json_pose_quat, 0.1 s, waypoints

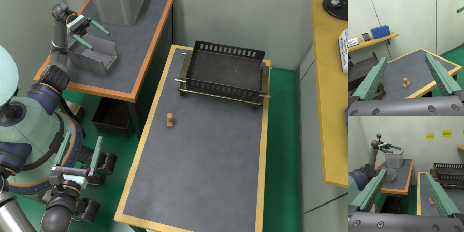R 360 -63 1216, -14 99 -7, 98 14 -11, 80. L 222 369 1176, 89 -44 -10, -45 -89 -10, 80. Camera 693 -329 1886, -12 51 -85, 97 23 0
{"right": {"position": [0.360, -0.063, 1.216], "rotation": [0.539, -0.507, -0.527, -0.418], "gripper": 0.080}, "left": {"position": [0.222, 0.369, 1.176], "rotation": [0.119, 0.712, -0.203, 0.661], "gripper": 0.080}}

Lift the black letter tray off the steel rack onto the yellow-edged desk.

{"left": {"position": [0.293, 0.417, 1.146], "rotation": [0.104, 0.733, -0.184, 0.647]}}
